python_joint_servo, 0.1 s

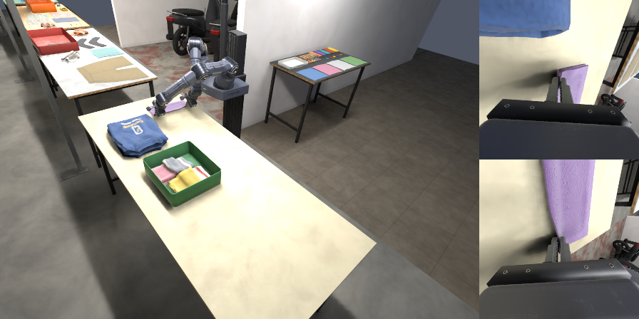R joints -57 83 -10 78 -24 69 71, 342 63 28, 0 -62 -79, 0 -79 62, 5. L joints 16 73 21 66 -4 45 -6, 595 64 30, 0 -62 -79, 0 -79 62, 4. Torso joints 578. Base. Camera 1211 1706 1045, -51 -57 -64, -78 62 8
right.servo_j([-0.995, 1.456, -0.172, 1.369, -0.422, 1.208, 1.234])
right.gripper.move(0.005)
left.servo_j([0.271, 1.269, 0.373, 1.147, -0.065, 0.793, -0.101])
left.gripper.move(0.004)
torso.move(0.578)
base.move(0.000, 0.000, 0.000)

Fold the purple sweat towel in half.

right.servo_j([-0.994, 1.454, -0.172, 1.371, -0.422, 1.209, 1.233])
right.gripper.move(0.000)
left.servo_j([0.270, 1.269, 0.374, 1.147, -0.064, 0.793, -0.100])
left.gripper.move(0.000)
